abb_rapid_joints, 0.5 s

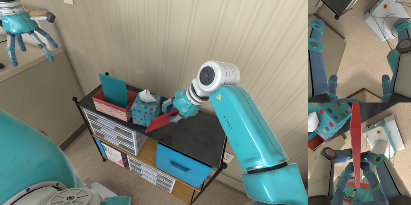R joints 53 81 -27 111 -66 88 32, 417 -308 967, 3 44 -90, -97 -19 -13, 10, tips 0 -18 122, 6 0 122, 0 6 122, -18 0 122. L joints 113 64 -62 112 -54 105 -9, 345 177 1101, 0 0 -100, 0 -100 0, 126, tips 0 73 123, 73 0 123, 0 -73 123, -73 0 123. Torso joints 339. Camera 90 -397 1359, 64 30 -71, 45 -89 2
T_ROB_R: MoveAbsJ [53.3,81.3,-27.3,110.7,-65.9,88.3,32.0], vmax, fine, tool0;
T_ROB_R: g_MoveTo 10.3;
T_ROB_R: Set_thumb [0.0,-17.6,121.7];
T_ROB_R: Set_index [6.0,0.0,122.4];
T_ROB_R: Set_middle [0.0,6.1,121.9];
T_ROB_R: Set_ring [-17.8,0.0,121.9];
T_ROB_L: MoveAbsJ [113.1,64.0,-62.0,112.2,-54.5,104.5,-9.4], vmax, fine, tool0;
T_ROB_L: g_MoveTo 126.1;
T_ROB_L: Set_thumb [0.0,72.7,123.1];
T_ROB_L: Set_index [72.8,0.0,123.1];
T_ROB_L: Set_middle [0.0,-72.8,123.1];
T_ROB_L: Set_ring [-72.8,0.0,123.1];
Set_torso [339.3];

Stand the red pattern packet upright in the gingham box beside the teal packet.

T_ROB_R: MoveAbsJ [82.8,61.6,-44.3,106.4,-67.0,101.9,74.4], vmax, fine, tool0;
T_ROB_R: g_MoveTo 0.0;
T_ROB_R: Set_thumb [0.0,-3.2,114.0];
T_ROB_R: Set_index [-18.0,1.0,105.4];
T_ROB_R: Set_middle [1.0,-15.9,105.9];
T_ROB_R: Set_ring [3.2,1.0,109.9];
T_ROB_L: MoveAbsJ [113.2,64.1,-62.4,112.4,-54.4,104.2,-9.5], vmax, fine, tool0;
Set_torso [340.2];
